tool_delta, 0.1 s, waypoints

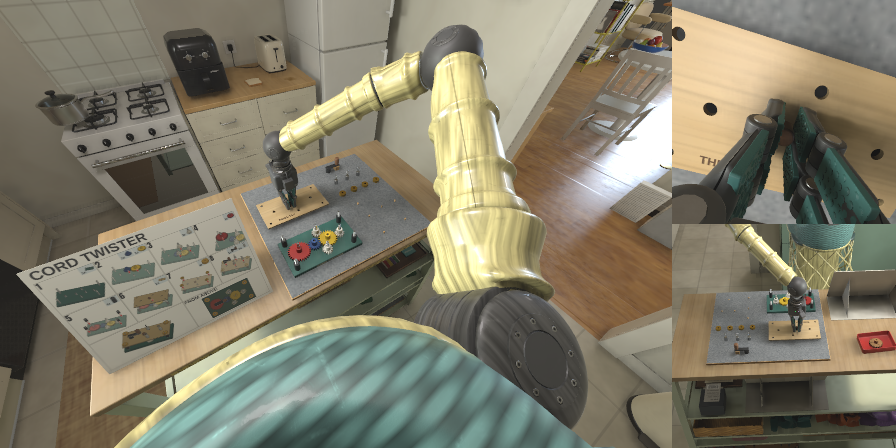R -176 641 653, 0 100 0, 86 0 50, 11. Base. Head -36 50. Camera 1594, 0 76 65, 100 0 0

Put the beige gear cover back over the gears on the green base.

R501500500500501500489 B500500500 E502499
